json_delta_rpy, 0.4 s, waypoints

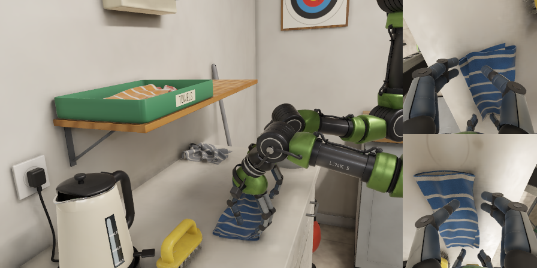R 425 14 43, 0 0 -100, -99 -17 0, 38, tips 0 -27 146, 12 29 147, -12 27 147. L 402 201 44, 0 0 -100, 98 -21 0, 41, tips 0 30 146, 12 -28 147, -12 -28 146. Base. Camera 164 905 482, 44 -86 -26, -89 -44 -5

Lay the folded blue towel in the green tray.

{"right": {"position": {"x": 0.9, "y": -0.7, "z": -0.5}, "rotation": {"roll": -0.1, "pitch": -0.4, "yaw": 0.0}, "grip": 0.19, "thumb": {"thumb_x": 0.0, "thumb_y": 10.8, "thumb_z": -2.0}, "index": {"index_x": 0.0, "index_y": -10.1, "index_z": -1.0}, "middle": {"middle_x": 0.0, "middle_y": -10.0, "middle_z": -1.0}}, "left": {"position": {"x": -2.2, "y": -3.6, "z": 0.1}, "rotation": {"roll": 0.5, "pitch": 0.0, "yaw": -0.5}, "grip": 0.24, "thumb": {"thumb_x": 0.0, "thumb_y": -9.1, "thumb_z": -2.2}, "index": {"index_x": 0.0, "index_y": 6.4, "index_z": -1.1}, "middle": {"middle_x": 0.0, "middle_y": 6.6, "middle_z": -1.1}}, "base": {"forward": 0.1, "left": 0.0, "turn_left": 0.0}}
